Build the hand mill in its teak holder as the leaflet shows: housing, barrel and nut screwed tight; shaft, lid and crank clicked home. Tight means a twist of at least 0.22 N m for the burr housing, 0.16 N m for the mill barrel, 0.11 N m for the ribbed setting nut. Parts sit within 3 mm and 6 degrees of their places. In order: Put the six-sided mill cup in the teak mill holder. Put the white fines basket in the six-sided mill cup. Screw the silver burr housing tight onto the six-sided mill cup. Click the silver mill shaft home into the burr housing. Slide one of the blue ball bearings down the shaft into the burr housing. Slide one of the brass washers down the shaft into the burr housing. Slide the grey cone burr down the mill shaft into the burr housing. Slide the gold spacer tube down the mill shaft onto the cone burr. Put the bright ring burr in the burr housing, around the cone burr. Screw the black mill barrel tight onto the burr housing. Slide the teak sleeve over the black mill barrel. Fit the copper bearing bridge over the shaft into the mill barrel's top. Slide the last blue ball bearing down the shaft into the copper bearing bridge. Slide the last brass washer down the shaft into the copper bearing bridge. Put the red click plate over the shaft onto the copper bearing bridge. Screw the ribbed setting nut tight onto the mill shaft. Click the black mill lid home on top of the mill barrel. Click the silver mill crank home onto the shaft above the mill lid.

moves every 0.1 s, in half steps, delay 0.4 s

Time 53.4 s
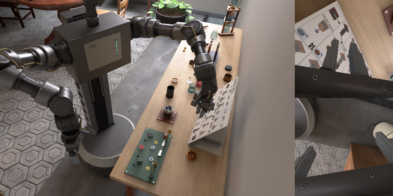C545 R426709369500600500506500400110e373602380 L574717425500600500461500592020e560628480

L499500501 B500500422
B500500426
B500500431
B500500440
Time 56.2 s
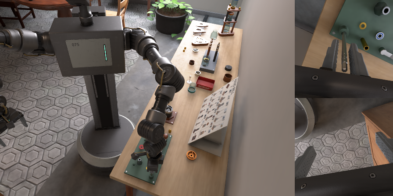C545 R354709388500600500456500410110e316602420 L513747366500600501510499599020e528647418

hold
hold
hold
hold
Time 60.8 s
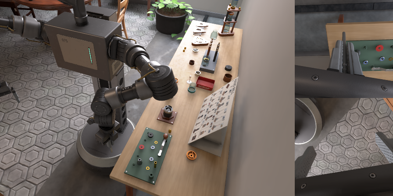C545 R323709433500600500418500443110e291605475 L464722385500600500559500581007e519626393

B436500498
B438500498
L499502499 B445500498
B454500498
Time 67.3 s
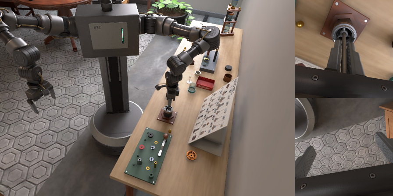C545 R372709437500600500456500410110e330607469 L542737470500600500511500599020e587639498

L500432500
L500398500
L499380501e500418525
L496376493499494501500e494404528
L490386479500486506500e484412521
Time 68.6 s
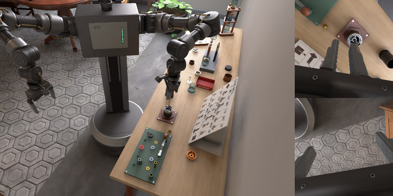C545 R372709436500600500456500410110e330607468 L532710449485599496473500596020e582623495

L461588401479430521500
L465588405477436517500
L469590412479444513500
L471588422483454508500
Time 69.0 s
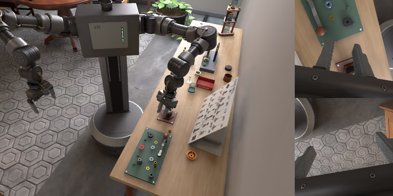C545 R372709437500600500456500410110e330607468 L524726430476594477432500573033e579639488

L478580441489470506500
L483568458492484503500
L492544477
L499522493
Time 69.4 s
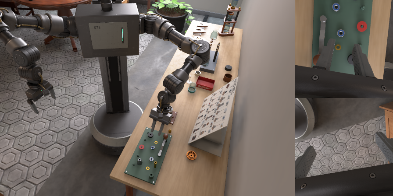C545 R372709437500600500456500410110e330607468 L518743412480588457409500542033e572655481

hold
L501502501
hold
hold
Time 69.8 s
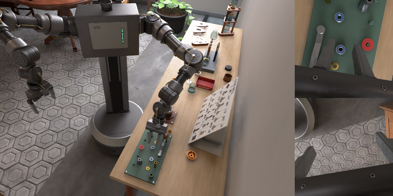C545 R372709436500600500456500410110e330607468 L515752406482586453407500536033e567663479

hold
L500524500
L500546500
L501556501501498499500
L501544501
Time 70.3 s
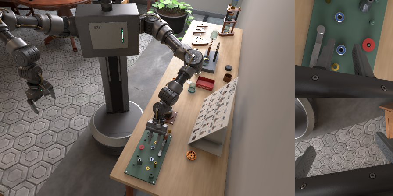C545 R372709436500600500456500410110e330607468 L515753406482586453407500536033e567664479

L499524501500500500500
hold
hold
hold
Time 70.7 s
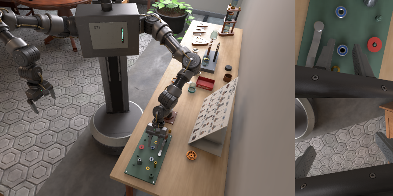C545 R372709436500600500456500410110e330607468 L516762406483587453406500535033e564669478

L501500499500500500481
hold
L500500500
hold
hold
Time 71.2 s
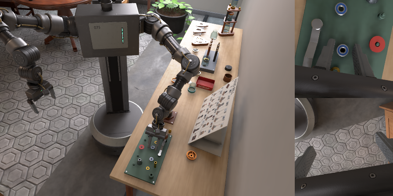C545 R372709437500600500456500410110e330607468 L515763406482587453407500535033e564670479

L500500500500500500492
hold
hold
hold
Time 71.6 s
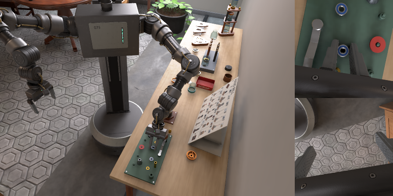C545 R372709437500600500456500410110e330607468 L515763406482587453406500535020e564670479

L503476508500504500500
L508452520500508500500e528460509
L518426541500516500500
L525418565500524500500
L531412579500532500500
L534414588501536501500
L535418589501540501500
L536420593503544500500
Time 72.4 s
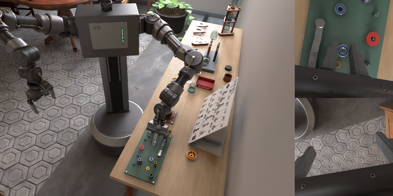C545 R372709436500600500456500410110e330607468 L518751413478586455410501544020e573661483

L536422596501546499500
L536422599500544500500
L538424601501542501500e551458591
L541426601501540501500e545460593
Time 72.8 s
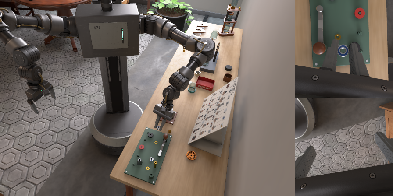C545 R372709437500600500456500410110e330607468 L524736429469586461422500563020e588649498

L541434601503534500500e538468592
L539444596503528500500e536482593
L535462584500518500500e524496584
L528482565500510500500
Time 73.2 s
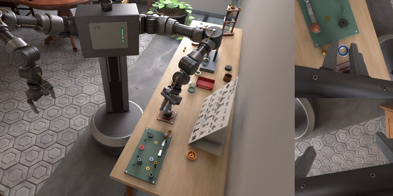C545 R372709437500600500456500410110e330607468 L531721448459586471444501583020e598641516

L517500540
L507504516
hold
hold
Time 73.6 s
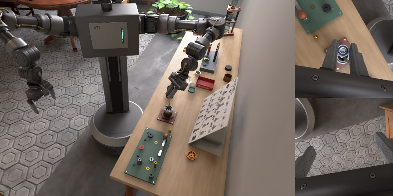C545 R372709437500600500456500410110e330608469 L538712466455587478458501591020e604640533

hold
hold
L500504500
L501510499
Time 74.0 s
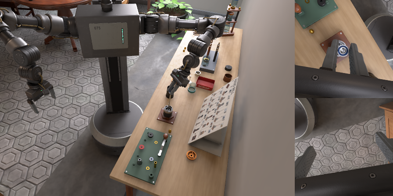C545 R372709436500600500456500410110e330607469 L540712469455587479459500591020e604640535

L501516499
L500520500
L499522501
L500524500
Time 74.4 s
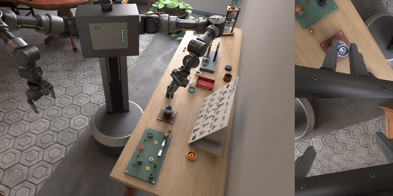C545 R372709437500600500456500410110e330607469 L540713469455587479459500591020e604640535

L500526500
L500530500
L501526501
L501524501503500500500
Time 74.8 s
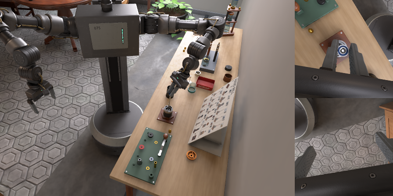C545 R372709437500600500456500410110e330607469 L540717469455587479459500591020e604642534

hold
hold
L501516501501500499504
L501516501503500500510
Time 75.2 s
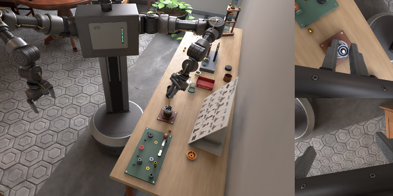C545 R372709437500600500456500410110e330607469 L539719469454586478459501591020e604643534

L501516501503500500507
hold
hold
L499490501
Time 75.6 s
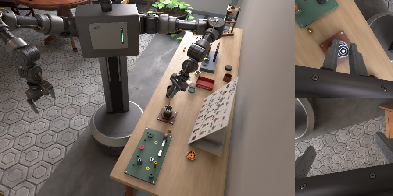C545 R372709437500600500456500410110e330607469 L540720469454586479459500591026e604643534

L499478501
L500470500
L500468500
L500476500
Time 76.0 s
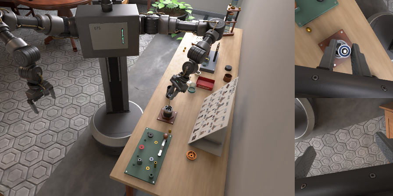C545 R372709437500600500456500410110e330607469 L539720469454586480459500591026e604643533

L500486500
hold
hold
L500500500500500500485
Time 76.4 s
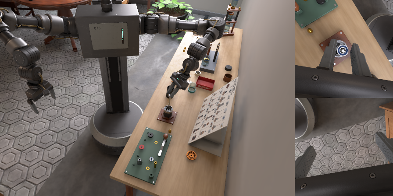C545 R372709436500600500456500410110e330607469 L540715469454586479459500591026e604642534

L500500500
hold
hold
L500502500
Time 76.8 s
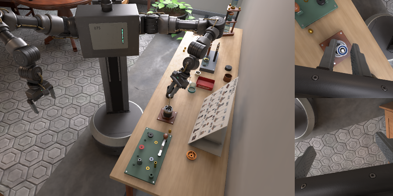C545 R372709436500600500456500410110e330607469 L540715469454586480459500591022e604642535

L500514500
L500528500
L501536501
L501538504
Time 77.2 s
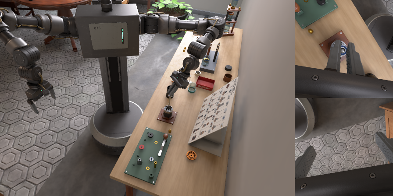C545 R372709437500600500456500410110e330607469 L540715469454586479459500591011e604642534

L501540501
L501534501
hold
hold
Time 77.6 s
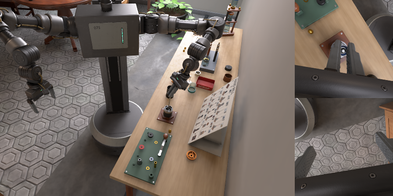C545 R372709437500600499456500410110e330607469 L539718469454586478459501591011e604643534

hold
L503536503
L503552503e497508486
L503566503501500501500
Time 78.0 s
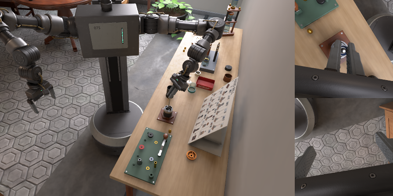C545 R372709437500600500456500410110e330607469 L539719469454586478459501591011e604644534

L503566503500500506500
L503568503500500508500
L501566501499500510500
L500568503499500510500
